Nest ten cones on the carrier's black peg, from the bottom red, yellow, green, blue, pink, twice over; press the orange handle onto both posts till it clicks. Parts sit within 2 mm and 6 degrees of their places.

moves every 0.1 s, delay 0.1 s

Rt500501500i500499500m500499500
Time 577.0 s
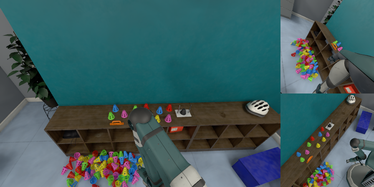C540 R505729314499600500448500585096t515488623i521606624m504606625e501599327

R503497505500503501500t500512501i500488501m500488500
R507494511500507502500t500511501i500487501
R511490519500512503500t500514501i500487501m500488500
R516487525500515504500t500513500i500488500m500488500
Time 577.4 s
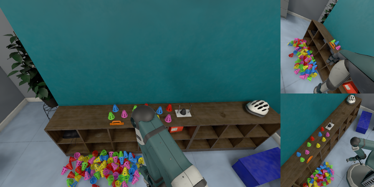C540 R506727317497600500454499589081t515498624i521593625m504596625e503597329

R520486529501517505500t500512500i500489500m500488500
R523486530501518505500t500512500i500490500m500488500
R525486530501518504500t500505500i500498500m500499500
R527485530501517504500t501519498i500489499m500495499
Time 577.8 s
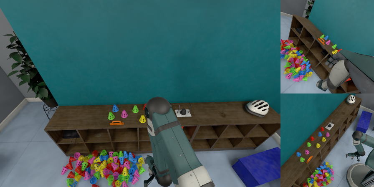C540 R514721329490599502479496598054t515513625i521581626m504582625e517589332

R530485528502518504500t500503500i500497500m500496500
R533486525502518504500t500510499i500491499m500493499
R536486522502518504500t499494500i500502500m500498500
R538486520502518504500t500495500
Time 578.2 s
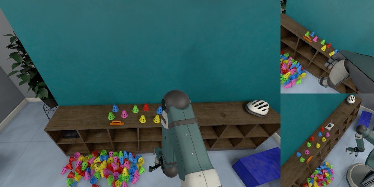C540 R527715341485599507506493600038t515522624i521573625m504577625e532581332

R539486517503518504500
R540486516503518504500
R542486513503518504500
R543485511503518504500
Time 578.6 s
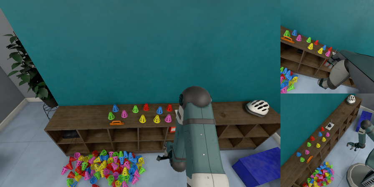C540 R543708349481597516532491594046t515517624i521577625m504577625e547575329

R544485509503517504500
R544485506504517504500
R545485504504517504500
R545484502504517504500
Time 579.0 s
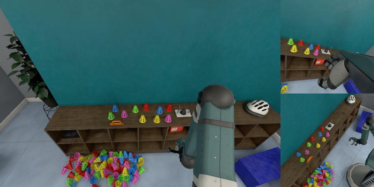C540 R561702352480594526557490582046t515517624i521577625m504578625e559569324

R545484500505517504500
R545483498505517504500
R545483495505517504500
R544482493506517504500
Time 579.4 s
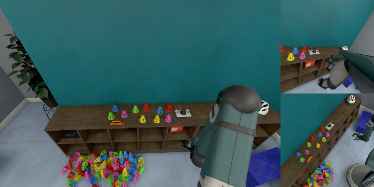C540 R580694353482591537576489564046t515517624i521577625m504578625e570564316

R544482492506517503500
R543481491506517503500
R541480489507517504500
R540480488508517504500
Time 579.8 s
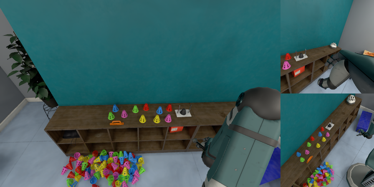C540 R596687351487587548589489544046t515517624i521577625m504578625e576558306

R539479487508516503500
R538478486508516503500
R536477485509516503500
R534476484509515503500
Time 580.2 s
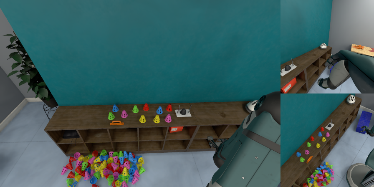C540 R614676345496578562598491517046t515516624i521577625m504578625e579553296

R533475484510515503500
R531475484511515503500
R534475488511514503500
R538477497510512503500
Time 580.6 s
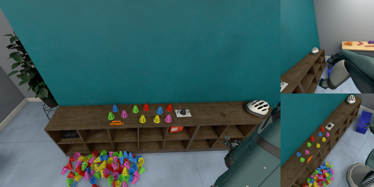C540 R628665339507568573600496494046t515516624i521577625m504578625e579549287

R536481503508509502500
R529485503506506501500
R519491501504504500500
R508496500
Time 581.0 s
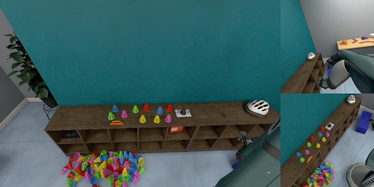C540 R642657341515559579598500481046t515516624i521577625m504578625e579547283

hold
hold
hold
R500502499
R500504499e500504500
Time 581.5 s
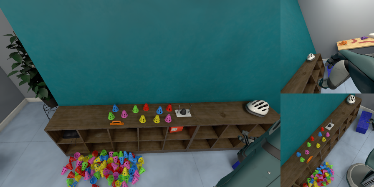C540 R643657341516559579598500481046t515516624i521577625m504578625e579547283

R500508500e499508499
R500511500e499512499
R500515500e499515500
R500519500e500519500
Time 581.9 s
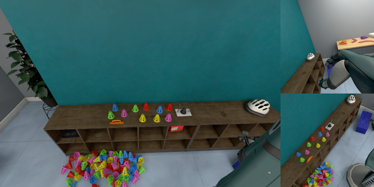C540 R643657340516559579598500481046t515516624i521577625m504578625e580546283

R500522500e501522501
R500525500e503523502
R500525500e503524503
R500523500e502522501
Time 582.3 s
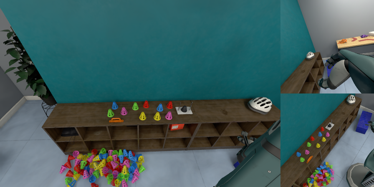C540 R643658340516559579598500481046t515516624i521577625m504578625e580547284

R500521500e501521500
R500521500e500521500
R500521500e500521500
R500520500e499520499
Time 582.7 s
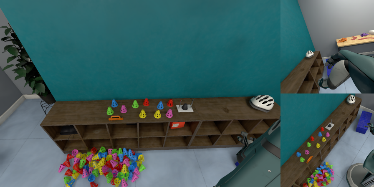C540 R643659341516559579598500481046t515516624i521577625m504578625e581547284

R500520500e499520499
R500521500e500521500
R500521500e500521500
R500522500e500521500
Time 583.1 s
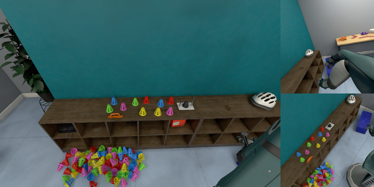C540 R643659341516559579598500481046t515516624i521577625m504578625e581547284

R500521500e499521499
R500521500e499521499
R500522500e500522500
R500523500e501522500
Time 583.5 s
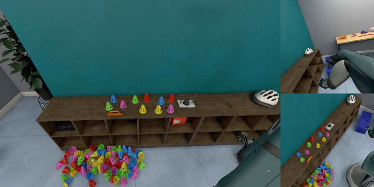C540 R643658341516559579598500481046t515516624i521577625m504578625e581547284

R500521500e500521500
R500521500e500520500
R500520499e499520499
R500520500e499520499
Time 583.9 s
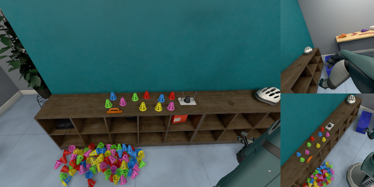C540 R643659341516559579598500481046t515516624i521577625m504578625e581547284

R500520500e500520500
R500521500e501520500
R500520500e500520500
R500519500e499520499
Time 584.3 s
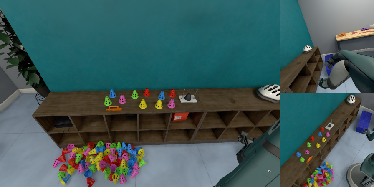C540 R643659341516559579598500481046t515516624i521577625m504578625e581547284

R500521500e500521500
R500521500e500521500
R500520500e499520499
R500521499e500521500
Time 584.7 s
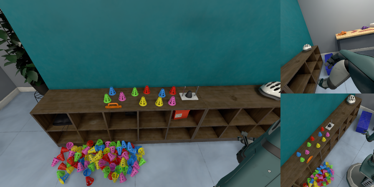C540 R643658341516559579598500481046t515516624i521577625m504578625e581548284

R500521500e500521500
R500518500e497519498
R500513500e495516496
R500509500e497511497
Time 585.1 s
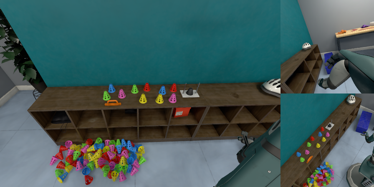C540 R643657340516559579598500481046t515516624i521577625m504578625e580547283

R500506500e499506499
hold
hold
hold
B504500496
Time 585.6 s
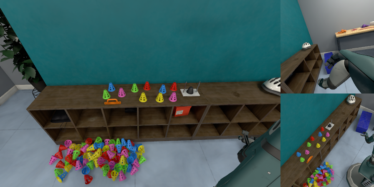C540 R643656341516559579598500481046t515516624i521577625m504578625e579547283

B512500485
B523499471
R501501501 B533499458
R501501500 B542498448
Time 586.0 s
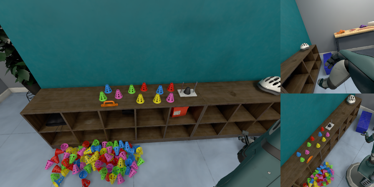C540 R643656341516559579598500481046t515516624i521577625m504578625e579547283

B550497438
R501501500 B556496431
B559496428
B560496426
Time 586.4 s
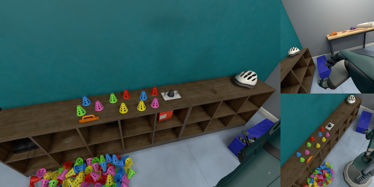C540 R644657340516559579598500480046t515516624i521577625m504578625e579547283

B559496427
B556496431
B552497437
B544498446
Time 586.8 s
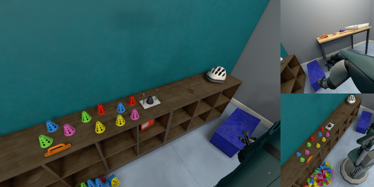C540 R644657340516559579598500480046t515516624i521577625m504578625e579547282

B535498456
B526499468
B515499483
R499500500 B505499496
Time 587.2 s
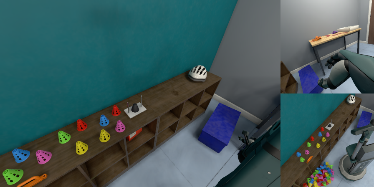C540 R644657340516559579598500480046t515516624i521577625m504578625e579547282

R499499499 B501499506
B502499515
B505500524
R500500501 B507500534
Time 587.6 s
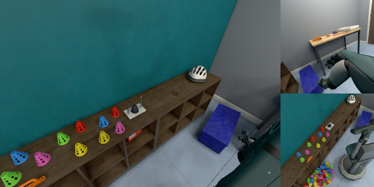C540 R643657340516559579598500481046t515516624i521577625m504578625e579547283

R499500501 B508500543
B509500551
B511500558
B512500564
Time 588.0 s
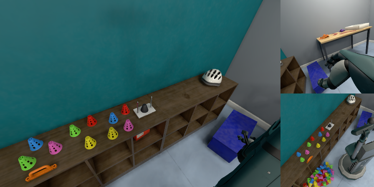C540 R643657341516559579598500481046t515516624i521577625m504578625e579547283

B513500570
B515500576
R499500501 B516501580
B516501584
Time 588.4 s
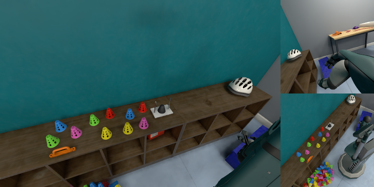C540 R643657341516559579598500481046t515516624i521577625m504578625e578547285

B515501585
B516501585
R500500500 B516501585
B516501583
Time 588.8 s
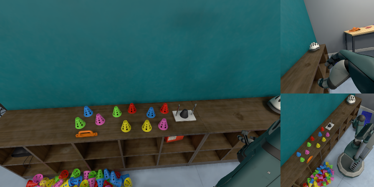C540 R643657341515559580598500481046t515516624i521577625m504578625e579547283

B515501580
B514501576
B513501571
B513501565
